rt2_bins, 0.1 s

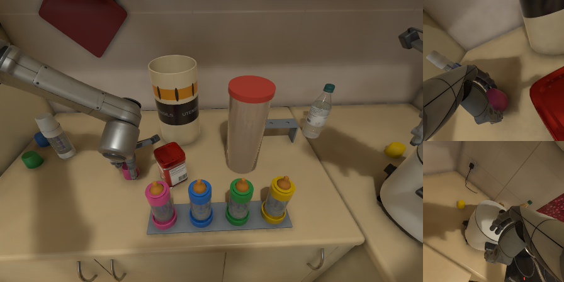R 505 -361 283, 0 0 -100, 26 -97 0, 49, tips 13 18 134, 26 84 135, 7 84 135, -11 44 71. L 524 351 26, 0 0 -100, -65 -76 0, 52, tips 13 -16 134, 26 -84 135, 7 -84 136, -11 -43 71. Base. Head 10 42. Camera 138 14 546, 73 12 -67, 17 -99 0

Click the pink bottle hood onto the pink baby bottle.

0 128 128 128 128 128 128 134 128 128 128 128 128 128 128 128 128 128 128 128 128 128 128 128 128 128 147 128 127 128 128 129 128 128 129 128 128 128 128 128 128 128 128 128
